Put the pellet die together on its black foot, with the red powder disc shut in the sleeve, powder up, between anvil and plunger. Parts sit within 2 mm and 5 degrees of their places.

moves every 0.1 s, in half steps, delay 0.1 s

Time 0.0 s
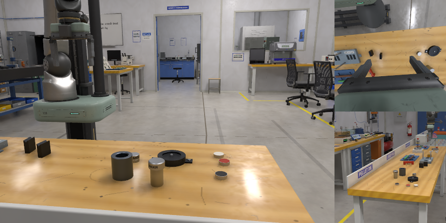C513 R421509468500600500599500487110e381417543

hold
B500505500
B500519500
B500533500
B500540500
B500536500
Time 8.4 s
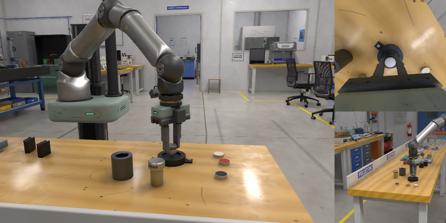C513 R499569435500600500575500566031e449466496

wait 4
R500502500
R502506499
R503508501
R501508502
R500506500
R500506500
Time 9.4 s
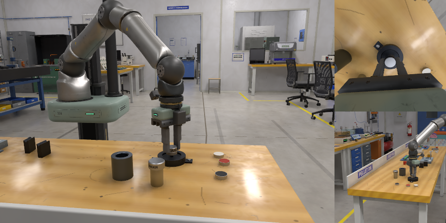C513 R500570435500600500575500566031e449467496

R500506500
R500508500
R500506500
R500506500
hold
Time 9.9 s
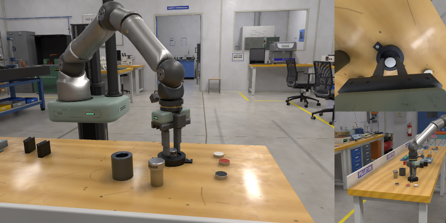C513 R500573435500600500575500566031e450468495

hold
R500502500500500500524
hold
R500500500
R500496500
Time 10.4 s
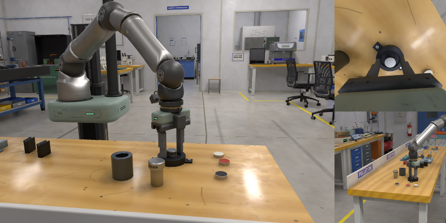C513 R500573435500600500575500566055e450468495

R500494500
R500488500
R503474498497500499500
R511462498495500496500
R538462494492500493500
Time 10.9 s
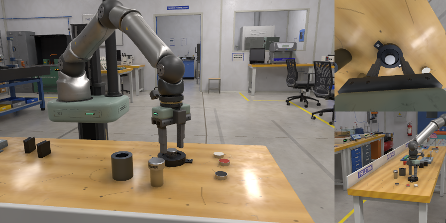C513 R500569435501600498575500566055e449466496

R567468488490500492500
R587482486489500490500
R592492483488500491500
R597504483488500491500
R595514484489500490500
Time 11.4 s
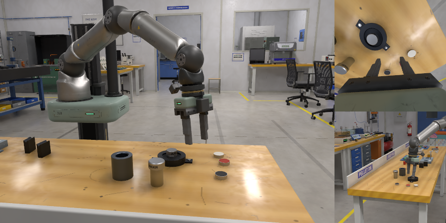C513 R521563432509599489575500566055e454471498

R580524486489500490500
R561530490489500490500
R535530493492500493500
R513524495495500496500
R503512498
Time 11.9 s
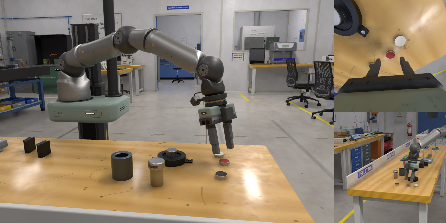C513 R537569429516597481575500566055e462488498

hold
hold
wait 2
R500516500
R500532500
R500534500
